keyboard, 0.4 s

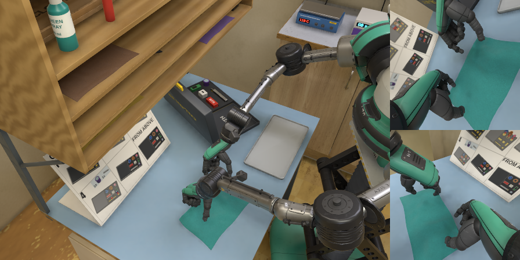R 81 971 733, 21 87 -44, -97 24 1, 35, tips 15 12 124, 15 81 126, 7 43 74, -10 41 66, -22 39 59. L 16 975 602, -3 96 -28, 43 -25 -87, 35, tips 15 -13 124, 15 -82 126, 6 -44 74, -10 -40 66, -21 -39 59. Base. Camera 1846, 0 71 70, 100 0 0

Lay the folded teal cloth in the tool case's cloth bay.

R> a13 r1 s18 i3 q21 j6 L> d38 r1 s4 i5 e26 j2
